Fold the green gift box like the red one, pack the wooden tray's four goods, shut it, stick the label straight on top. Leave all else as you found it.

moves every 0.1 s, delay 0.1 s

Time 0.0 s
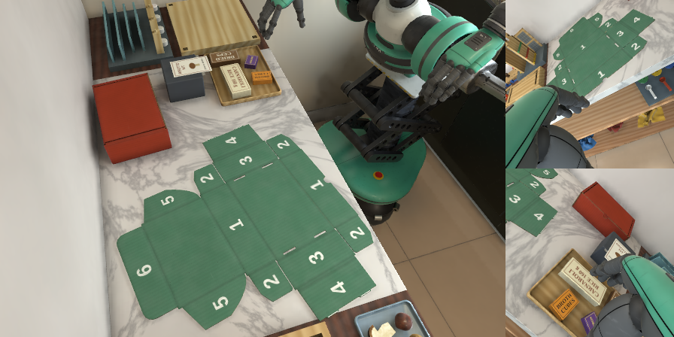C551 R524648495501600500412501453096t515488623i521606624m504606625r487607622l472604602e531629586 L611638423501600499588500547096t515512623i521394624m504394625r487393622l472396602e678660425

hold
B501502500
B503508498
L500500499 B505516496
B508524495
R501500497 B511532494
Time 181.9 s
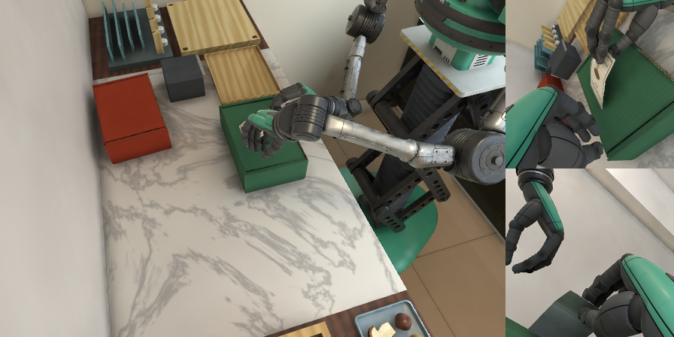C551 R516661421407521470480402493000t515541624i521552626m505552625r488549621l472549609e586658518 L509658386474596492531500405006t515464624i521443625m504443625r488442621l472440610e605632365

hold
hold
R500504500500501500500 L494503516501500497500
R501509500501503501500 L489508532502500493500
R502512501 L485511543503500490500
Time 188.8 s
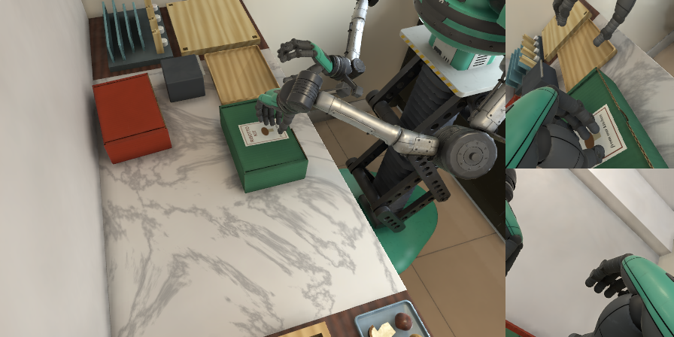C551 R523656461406520473481402493062t515508625i521585626m504585626r487586622l472588609e592648556 L520665412490599497531500405024t515473624i521434625m504434625r488434621l472433610e606638371

L522480457498500507500t500517500i500483500m500483500r500488501l499483500
L522480455498500507500t500514500i500486500m500485500r500487500l501485500
L521480457498499507500i500491500m500491500r500490500
L519483462498500506500l501496499e527494482
L516486469498500504500
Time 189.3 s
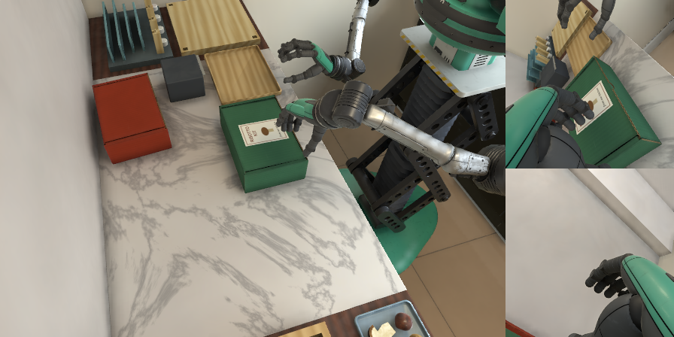C551 R523656460406520473481402493062t515508625i521585626m504585626r487586622l472588609e592647556 L531654389477597493531501405062t515491624i521415625m504415625r488415622l473413610e623635357

L509492483499500502500
L502498494
hold
hold
hold
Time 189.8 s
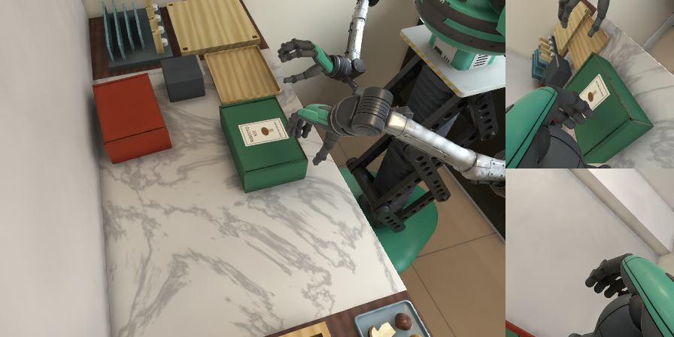C551 R523656461406520473481402493062t515508625i521585626m504585626r487586622l472588609e592648556 L533652385475597492531500405062t515492624i521415625m504415625r488414622l473412609e626634356

hold
hold
hold
hold
hold
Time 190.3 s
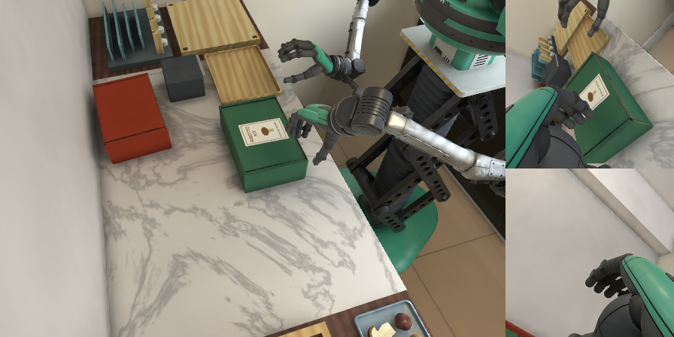C551 R523656460406520473481402493062t515508625i521585626m504585626r487586622l472588609e592648556 L533653385475597492531500405062t515492624i521415625m504415625r488414622l473412609e626634356

hold
hold
hold
hold
hold
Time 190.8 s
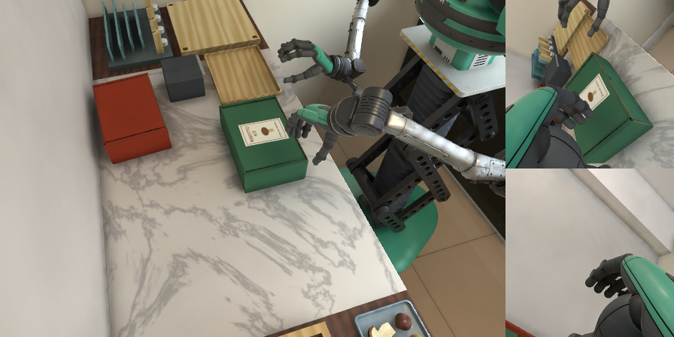C551 R523656460406520473481402493062t515508625i521585626m504585626r487586622l472588609e592648556 L533653385475597492531500405062t515492624i521415625m504415625r488414622l473412609e626634356

done
